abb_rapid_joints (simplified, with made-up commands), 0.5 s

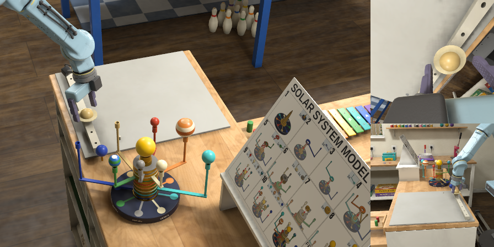R joints -40 39 -21 109 -6 36 62, 524 182 70, 12 -15 -98, -76 -65 0, 72. Torso joints 495. Base. Camera 239 -1226 1236, 29 70 -66, 94 -35 4
MoveAbsJ [-40.5,38.9,-20.5,109.0,-5.7,36.1,62.1], v10, fine, tool0;
g_MoveTo 72.0;
Set_torso [494.6];
Set_base [0.0,0.0,0.0];

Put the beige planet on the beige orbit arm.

MoveAbsJ [-39.9,40.3,-20.2,109.9,-4.5,32.9,62.8], v40, fine, tool0;
